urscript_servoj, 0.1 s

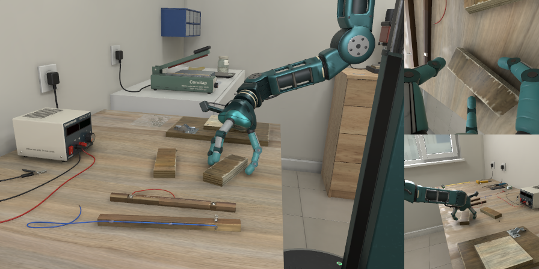R joints -9 -13 83 79 -59 78, 329 200 34, 16 49 -86, -27 -81 -51, 103, tips 0 -60 153, 52 30 153, -52 30 153. Torso joints 772. Camera 232 950 349, 20 -93 -31, -98 -22 3
servoj([-0.1510, -0.2201, 1.4545, 1.3752, -1.0336, 1.3698])
rq_move(77)
set_thumb([0.000, -0.060, 0.153])
set_index([0.052, 0.030, 0.153])
set_middle([-0.052, 0.030, 0.153])
set_torso([0.772])

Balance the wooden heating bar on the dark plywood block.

servoj([-0.1509, -0.2380, 1.5236, 1.3461, -1.0444, 1.4274])
rq_move(99)
set_thumb([0.000, -0.050, 0.153])
set_index([0.046, 0.026, 0.153])
set_middle([-0.044, 0.025, 0.153])
